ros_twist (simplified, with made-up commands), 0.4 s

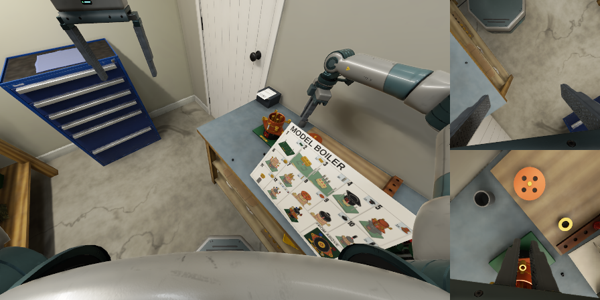R 699 -393 159, 1 6 -100, -98 21 0, 18. L 567 275 443, 0 0 -100, -16 99 0, 128. Base. Camera 130 -1 659, 59 0 -81, 0 -100 0

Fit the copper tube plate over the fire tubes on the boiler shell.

right_twist: {linear: {x: -0.026, y: -0.176, z: -0.126}, angular: {x: -0.06, y: 0.03, z: 0.00}}
right_gripper: {position: 0.018}
left_twist: {linear: {x: -0.001, y: -0.001, z: 0.001}, angular: {x: 0.00, y: 0.00, z: 0.00}}
left_gripper: {position: 0.128}
cmd_vel: {linear: {x: 0.000, y: 0.000}, angular: {z: 0.000}}
